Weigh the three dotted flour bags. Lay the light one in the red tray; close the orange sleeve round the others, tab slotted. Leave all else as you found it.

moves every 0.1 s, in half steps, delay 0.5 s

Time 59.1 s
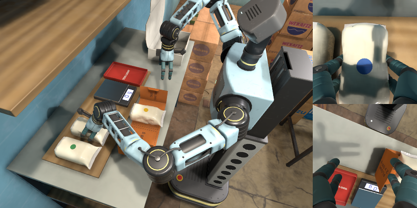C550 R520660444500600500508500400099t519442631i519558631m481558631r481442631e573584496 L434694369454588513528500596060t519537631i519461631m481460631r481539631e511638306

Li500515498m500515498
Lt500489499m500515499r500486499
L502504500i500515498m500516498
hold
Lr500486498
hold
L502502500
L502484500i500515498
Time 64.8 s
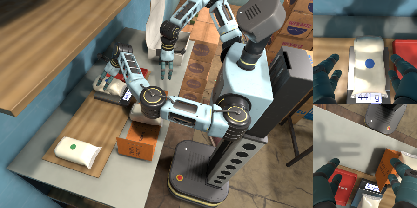C550 R520660444500600500508500400099t519442631i519558631m481558631r481442631e573584496 L445669432454588513528500596100t519558631i519442631m481442631r481558631e504627356

R375510487502518526500 L474512361
R373510487502518528500 L472512362
R373510487504518528500 L472512362
R373510485502518528500 L474512361
R373510487502518528500 L474510361
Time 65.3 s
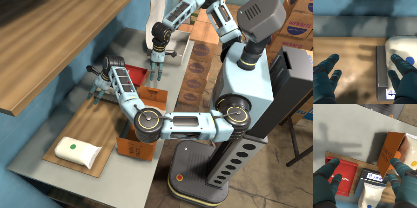C550 R505661442491600502501502400099t519442631i519558631m481558631r481442631e565584490 L439669405454588514528500596100t519558631i519442631m481442631r481558631e502628331

R373510487502520528500 L474510361
R375508487504518528500 L473510364
R379508486504518528500 L475510367
R395508489502516524500 L478506385
R417506492501512520500 L484506407
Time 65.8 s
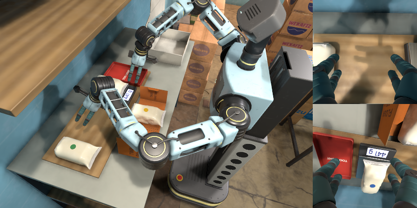C550 R478664440475597506488503401099t519442631i519558631m481558631r481442631e553588478 L433671376454588514528500596100t519558631i519442631m481442631r481558631e507630310

R450502495501508514500 L492502442
hold
hold
hold
L502498502
